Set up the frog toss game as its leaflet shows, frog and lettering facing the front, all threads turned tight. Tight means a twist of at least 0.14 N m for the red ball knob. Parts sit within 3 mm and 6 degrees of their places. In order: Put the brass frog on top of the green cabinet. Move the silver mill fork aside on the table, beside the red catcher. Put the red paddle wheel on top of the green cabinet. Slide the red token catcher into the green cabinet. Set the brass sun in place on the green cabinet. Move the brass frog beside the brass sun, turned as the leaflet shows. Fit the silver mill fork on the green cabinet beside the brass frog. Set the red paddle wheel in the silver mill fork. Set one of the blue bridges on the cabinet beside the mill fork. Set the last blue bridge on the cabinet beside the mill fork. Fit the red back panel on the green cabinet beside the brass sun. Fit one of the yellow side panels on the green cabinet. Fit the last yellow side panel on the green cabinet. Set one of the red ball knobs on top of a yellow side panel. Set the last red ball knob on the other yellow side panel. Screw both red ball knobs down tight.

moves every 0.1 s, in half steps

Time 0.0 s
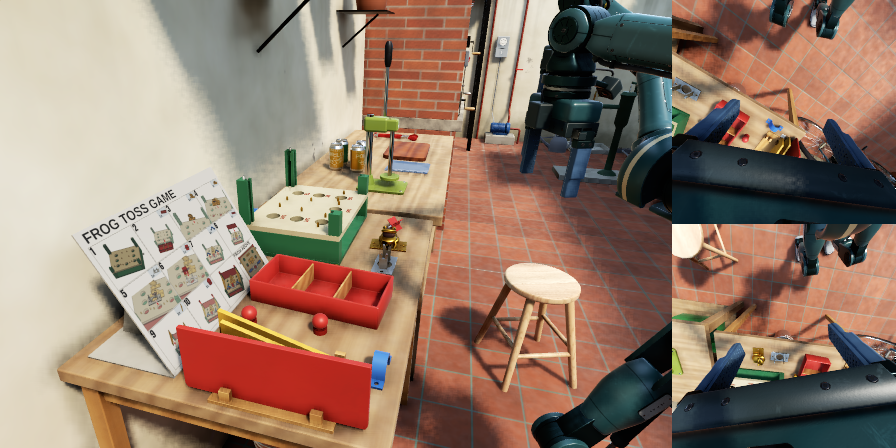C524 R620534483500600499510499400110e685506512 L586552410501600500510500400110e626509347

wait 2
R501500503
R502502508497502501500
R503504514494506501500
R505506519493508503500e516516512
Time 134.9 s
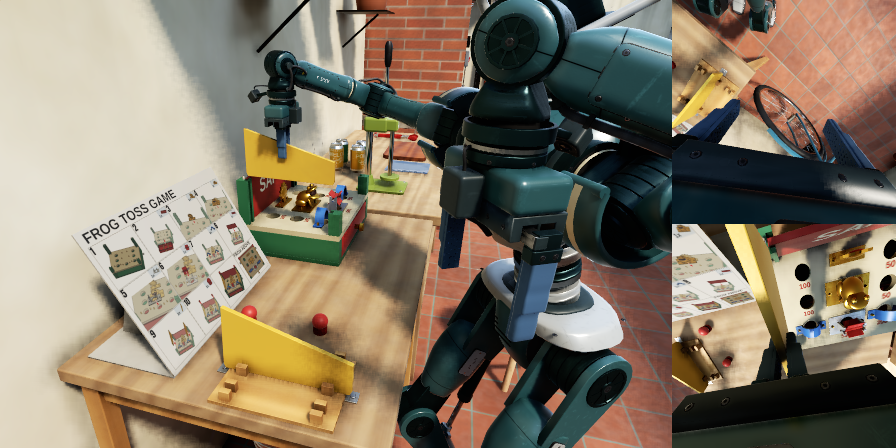C524 R469570513501600500528499596009e530538549 L536555335501600500524500403110e597524296

R498522499
R501524498
R500528500
R497532501498500499500
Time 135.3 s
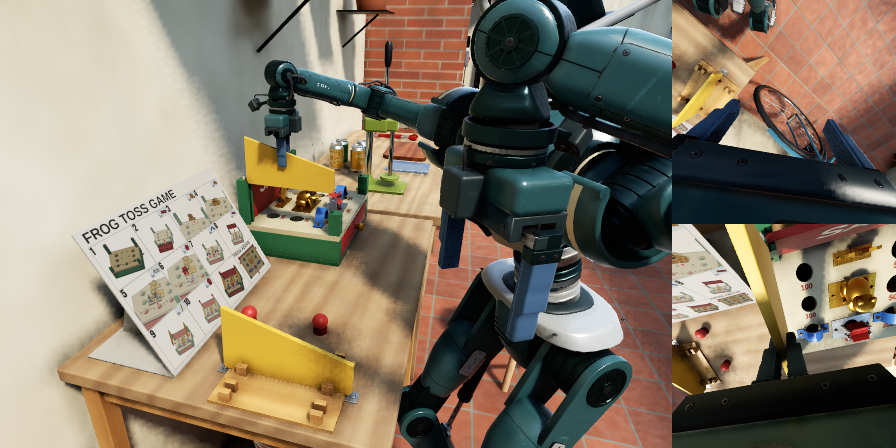C524 R469576513501600500528499596009e531539550 L536555335501600500524500403110e597524296

R496538502
R494540501
R494540501
R497534501
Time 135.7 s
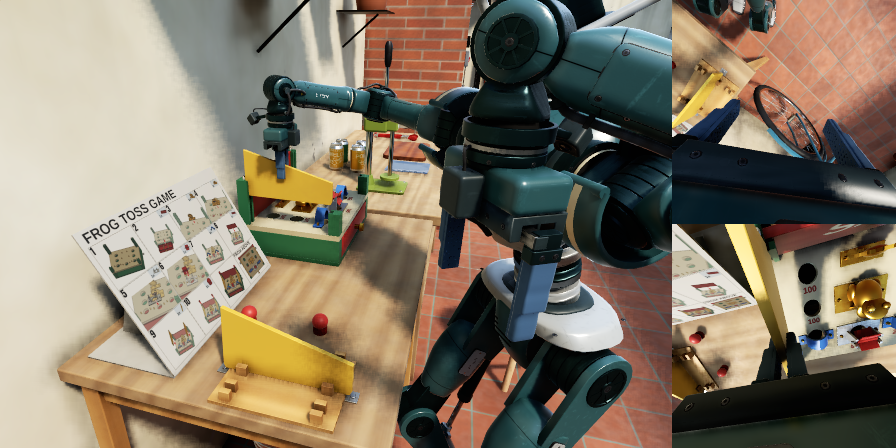C524 R468584513501600500528500596009e532541550 L536555335501600500524500403110e597524296

R500528500
R498524499
R500522500
R500522500
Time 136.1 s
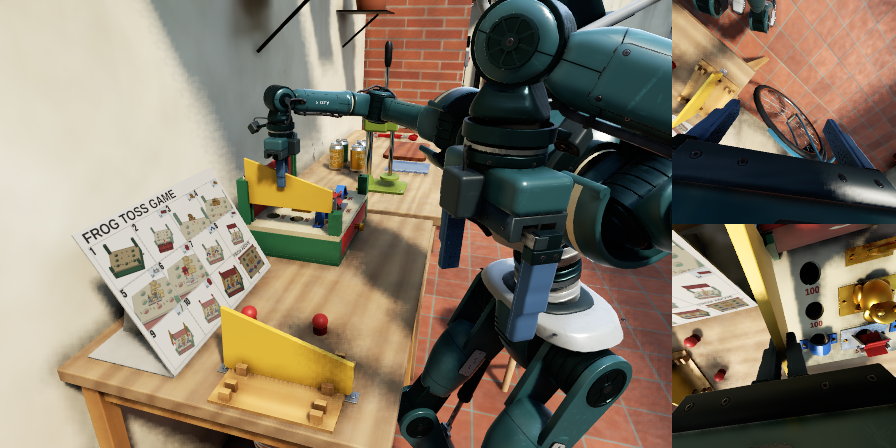C524 R468589513501600500528500596009e532542550 L536555335501600500524500403110e597524296

R501520498
R501514498
hold
hold
hold
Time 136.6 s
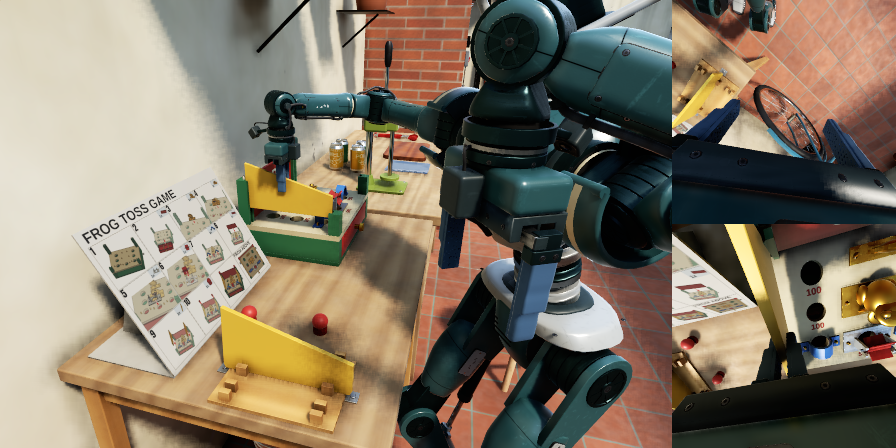C524 R468592513501600500528500596009e533543551 L536555335501600500524500403110e597524296

R500518500
R503540499
R503552499
R500548500
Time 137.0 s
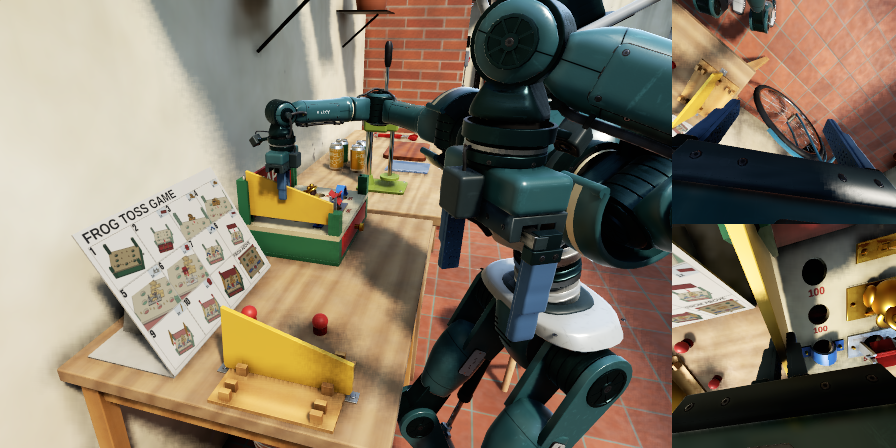C524 R469599513501600500528499596009e533544551 L536555335501600500524500403110e597524296

R500538500
R500524500
R501512498
hold
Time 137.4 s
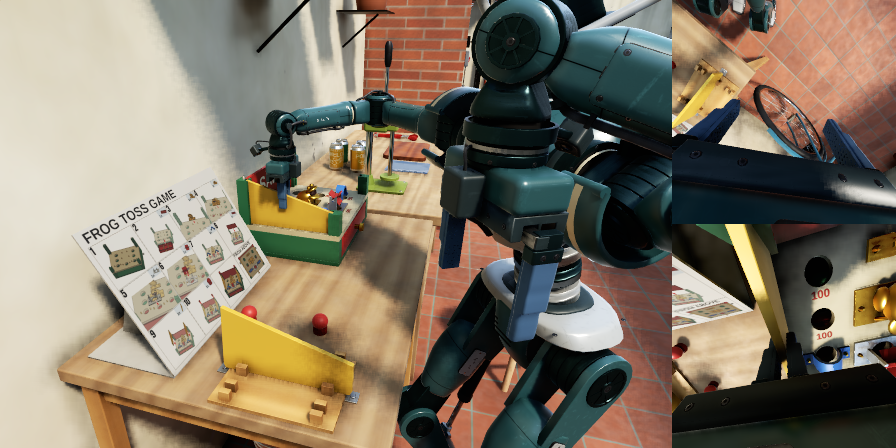C524 R469604513501600500528499596009e533545551 L536554335501600500524500403110e597524296

hold
R500504500500500500510
R500500500500500500518
hold
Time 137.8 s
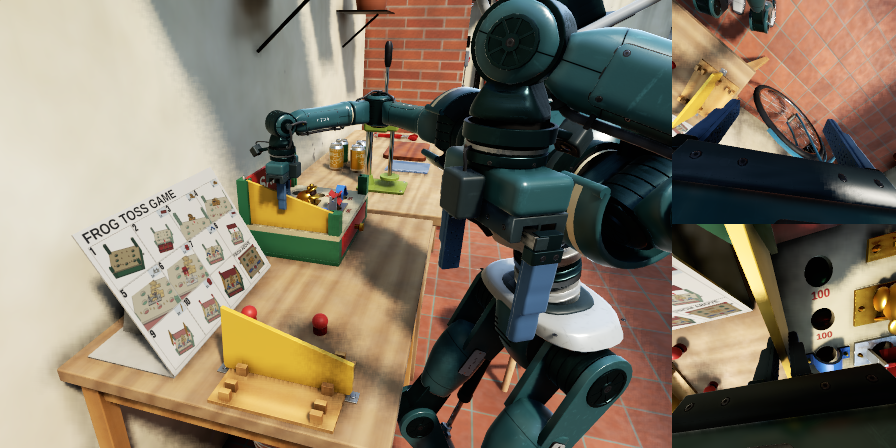C524 R469604513501600501528499596018e533545551 L536555335501600500524500403110e597524296

hold
hold
R500496500
R502478501
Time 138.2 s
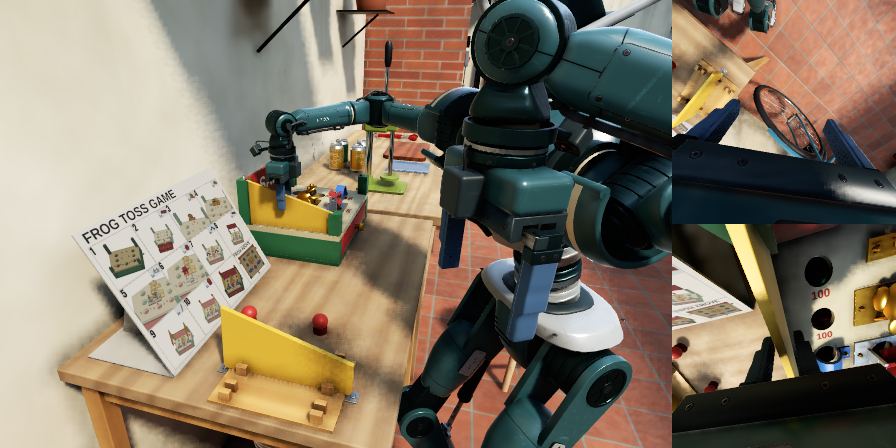C524 R469604513501600501528499596027e533545551 L536555335501600500524500403110e597524296

R502456501
R501426498
R501410487502500501509e491480492
R500426446e469476481
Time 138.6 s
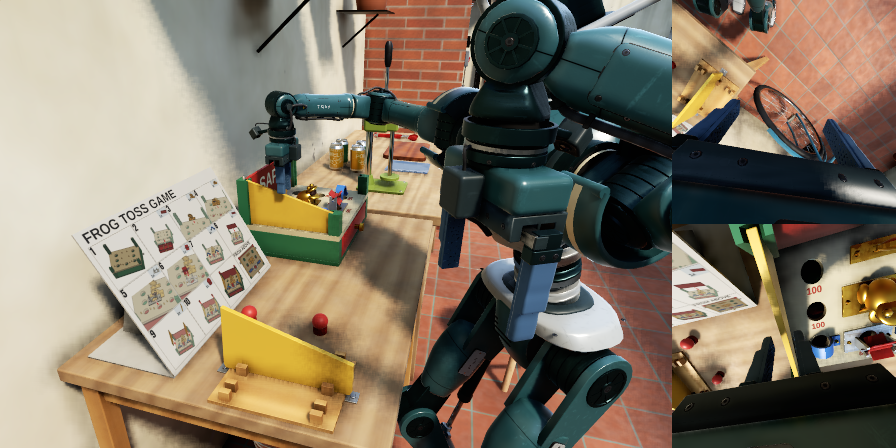C524 R469590512501600500528499596027e532542551 L536554335501600500524500403110e597524296

R503460403501500503500
R504488378502500504500
R503500373502500504500
R503506373500500504500
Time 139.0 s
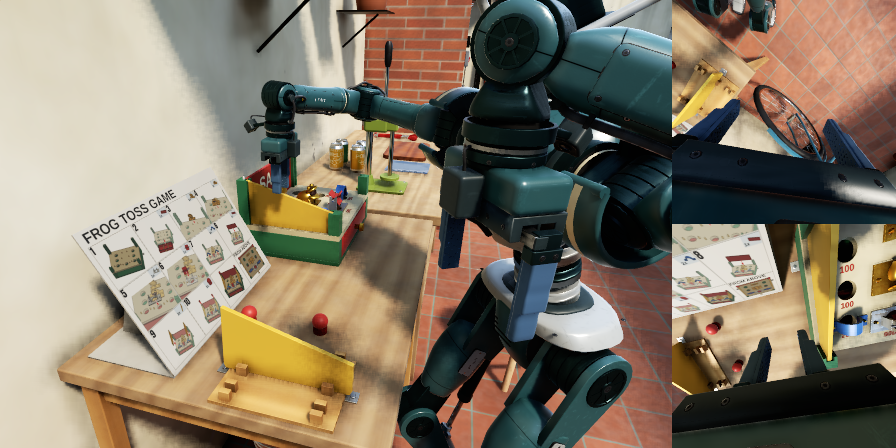C524 R469585489498600502528498596036e521539543 L536555335501600500524499403110e597524296

R504508371500500504500
R504510371500500504500
R503514373500500504500e433488414
R502518374500500504500
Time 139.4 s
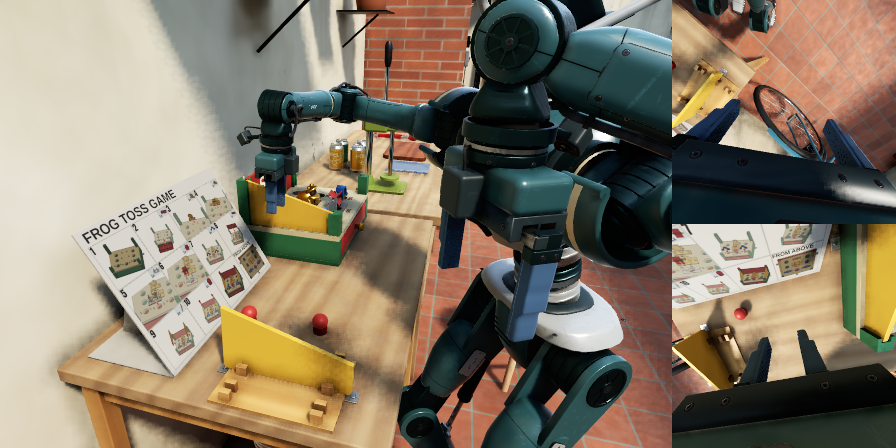C524 R469587462495600503528499596036e506538527 L536554335501600500524499403110e597524296

R504518376500500504500
R504524376500500504500
R502526374501500506500
R503528373
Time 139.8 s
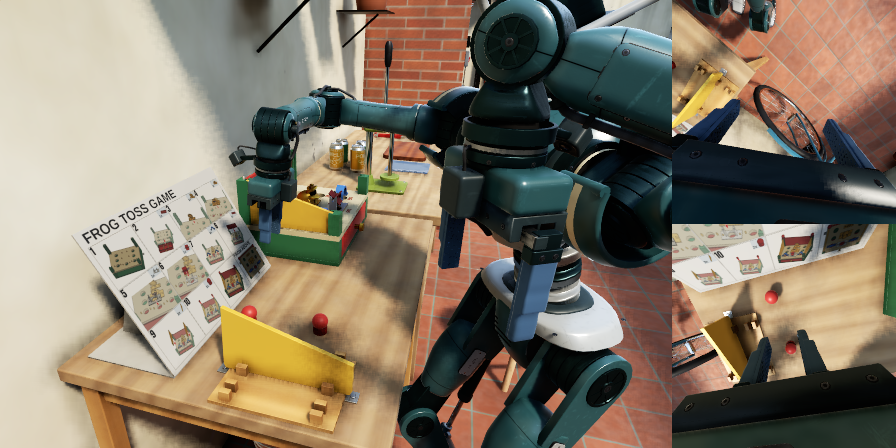C524 R469591439492600503529499596036e495538506 L536555335501600500524499403110e597524296

R504530376500500504500
R502532382500500504500
R503534389500500504500
R501532402500500504500
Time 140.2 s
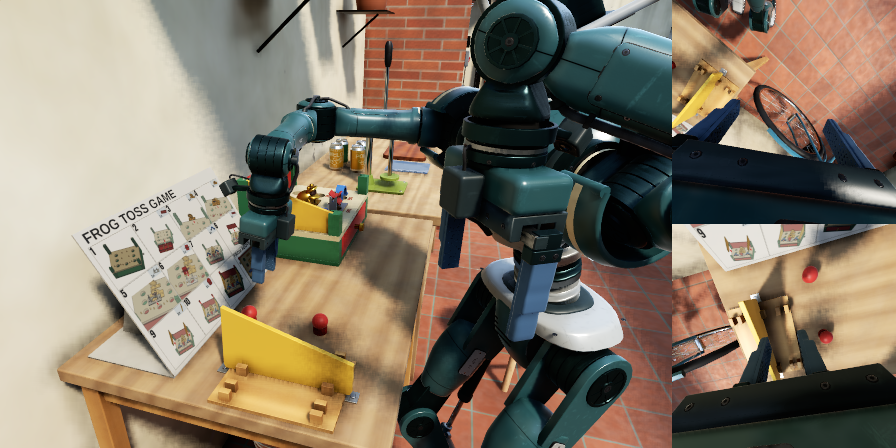C524 R470598411489599505529499596036e491541482 L536555335501600500524499403110e597524296

R501526423500500504500
R500518443
R500512462
R497506482
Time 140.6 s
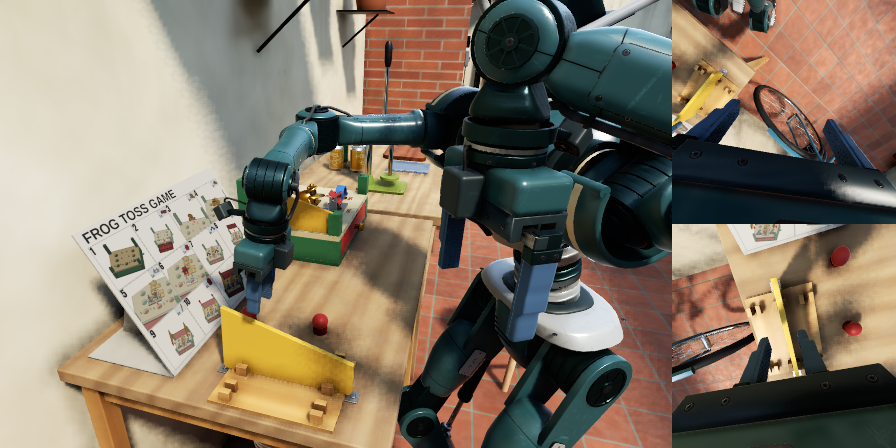C524 R470603398487599505529499596036e492543468 L536555335501600500524499403110e597524296

R499502494
hold
hold
R520514498498498492500
